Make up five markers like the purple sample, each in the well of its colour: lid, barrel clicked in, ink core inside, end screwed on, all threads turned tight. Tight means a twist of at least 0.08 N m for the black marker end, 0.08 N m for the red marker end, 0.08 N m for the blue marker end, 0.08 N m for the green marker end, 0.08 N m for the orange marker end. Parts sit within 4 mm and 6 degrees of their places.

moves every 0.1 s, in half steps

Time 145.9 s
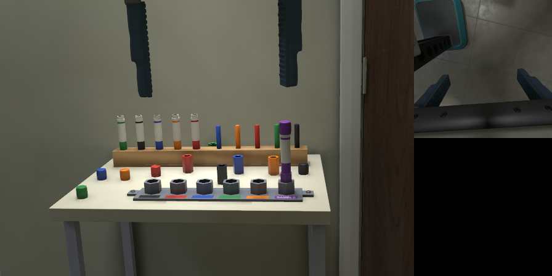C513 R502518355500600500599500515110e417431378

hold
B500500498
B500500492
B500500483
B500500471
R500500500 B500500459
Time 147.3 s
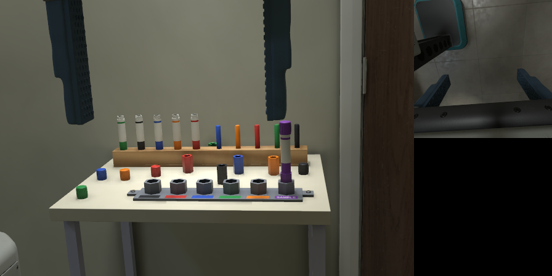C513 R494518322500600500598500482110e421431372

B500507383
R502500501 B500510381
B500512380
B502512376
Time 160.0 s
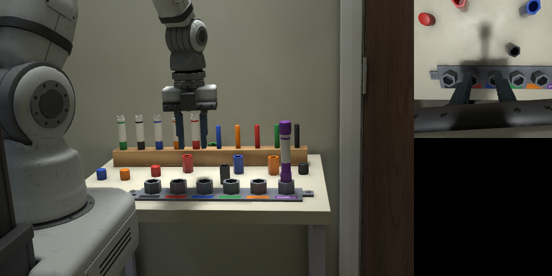C513 R491570512500600500600500495036e460439463

R582522527500490500500
R563524520498492499500
R538524511501494498500
R518520504501496498500
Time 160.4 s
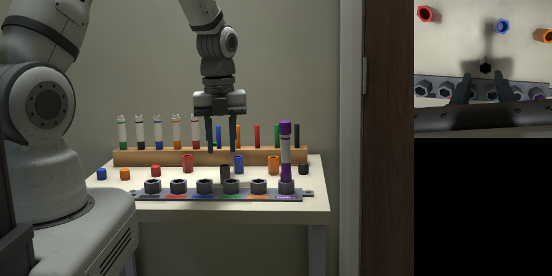C513 R505574517500600500600500501036e468445469

R504512500
hold
hold
R500498500
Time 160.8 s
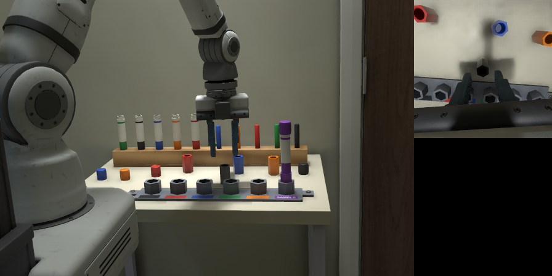C513 R505576517500600500600500502036e469446470

hold
R500508500
R498526499500502500500
R498540499500504500500
R498542499
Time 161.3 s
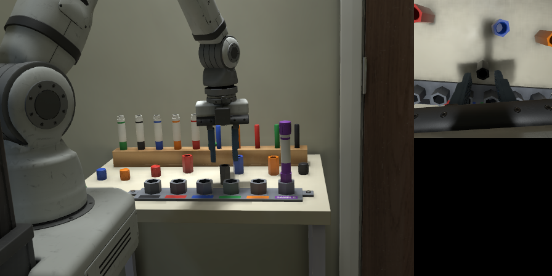C513 R505580517500600500600500500036e471448472

R501534498500502500500
R501522498
R500510500
hold
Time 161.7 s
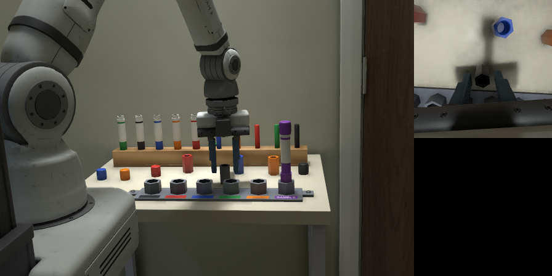C513 R505585517500600500600500499036e473451475

hold
R500500500500500500480
hold
hold
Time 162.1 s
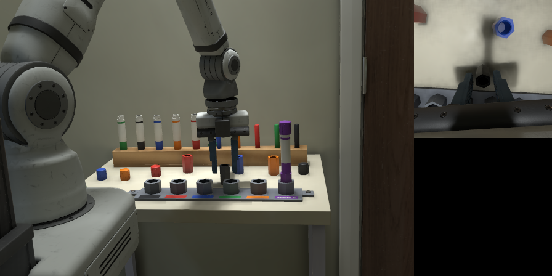C513 R505585517500600500600500499028e473451475

hold
hold
hold
R500496500
R497484498500500500495
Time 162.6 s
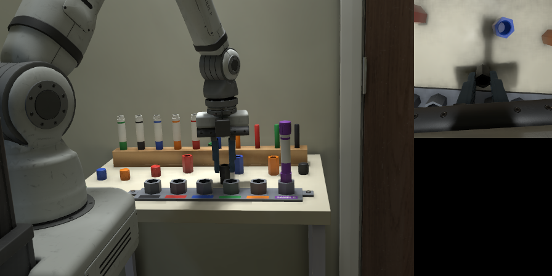C513 R505585517500600500600500499021e473451475

R484468495
R457456486500502500500
R427452477500506500500
R407456469500508500500
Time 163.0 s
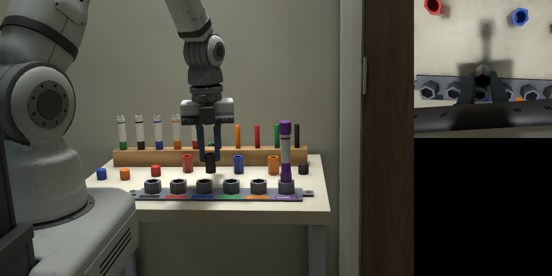C513 R495576513501600500600499497021e466444469

R396464467500510500500
R396474467499512502500
R399482469499512502500
R412494472499510502500
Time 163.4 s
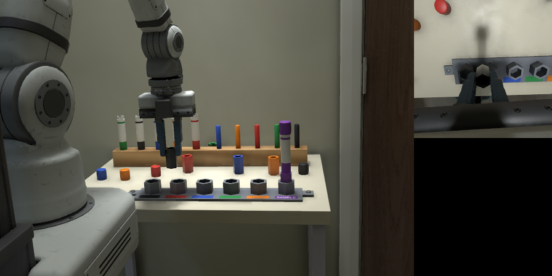C513 R475572507501600500599499489021e453437461

R429504478500508500500
R457512486500508500500
R478514494
R492510498
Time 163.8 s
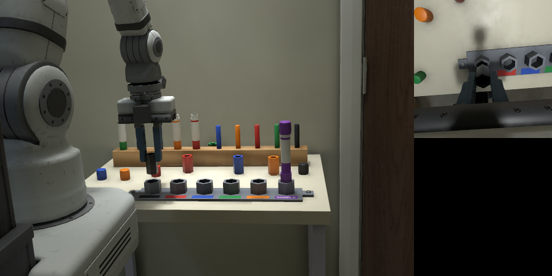C513 R467574504501600500599499485021e449436460

hold
hold
hold
R500510500502500501500
R500518500
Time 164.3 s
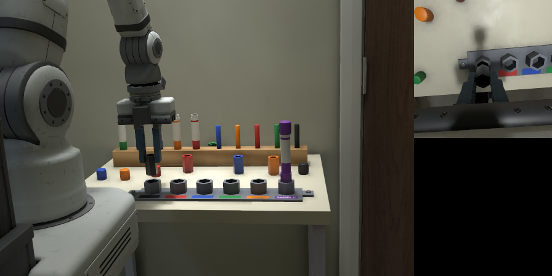C513 R466574504500600500599500485021e449436461

R500522500
R500520500
R499522497
R501526498
